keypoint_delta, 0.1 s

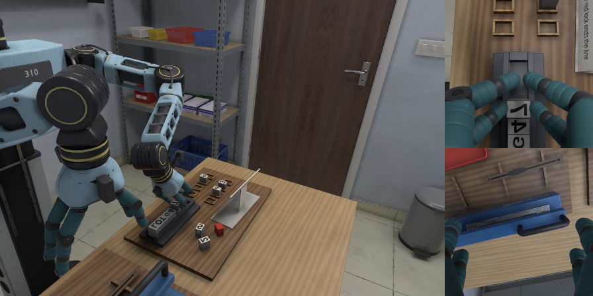R -172 342 356, 0 100 0, 66 0 75, 112, tips 19 -66 131, 19 66 131, -19 66 131, -19 -66 131. L -102 543 729, 24 86 45, 88 0 -47, 2, tips 19 12 128, 19 -7 126, -19 -19 130, -19 18 131. Base. Camera 623, 2 46 89, 100 -5 0

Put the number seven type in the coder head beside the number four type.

L500507499496499502504499497t500500500m500512496r500487496 B500500500
